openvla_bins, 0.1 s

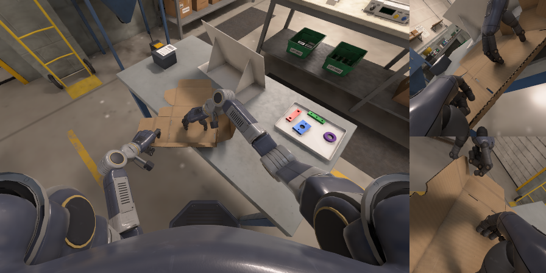R -44 -42 759, -1 49 87, -100 -8 4, 78, tips 15 0 125, 21 94 125, 4 94 125, -13 94 122, -27 93 108. L -221 34 702, 10 24 97, -33 92 -19, 29, tips 16 -16 107, 16 -78 108, 6 -44 74, -10 -40 66, -22 -39 59. Base. Head 0 60. Camera 1454, 0 -50 -87

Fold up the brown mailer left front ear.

128 128 128 128 128 128 198 128 128 128 128 128 128 128 128 128 128 128 128 128 128 128 129 122 126 128 132 136 78 128 128 128 128 128 128 128 128 128 128 128 128 128 128 128 128 128 128 128 128
